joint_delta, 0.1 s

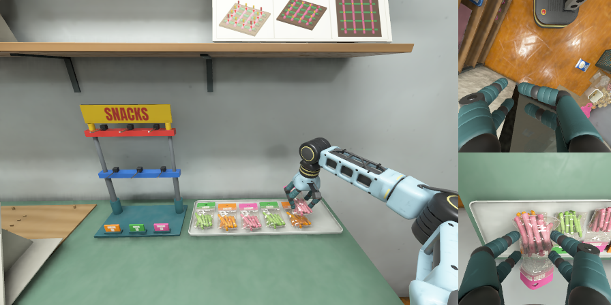R joints 70 88 -65 86 83 -87 -60, 438 -573 108, 13 -10 -99, 54 84 -2, 44, tips 19 -30 131, 19 30 132, -19 30 131, -19 -30 132. L joints 82 103 -61 104 98 -115 2, 300 522 207, -10 -1 -100, -100 1 10, 18, tips 19 -15 116, 19 -49 131, -19 -43 131, -19 -7 118. Torso joints 633. Base. Head -34 24. Camera 128 -52 548, 76 -51 -41, -56 -83 0

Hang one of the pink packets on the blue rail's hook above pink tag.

R487511504668435563663496t500501500i500498500m500498500r500502500 Lt500500501i500500500m500500501r500500500 E501500
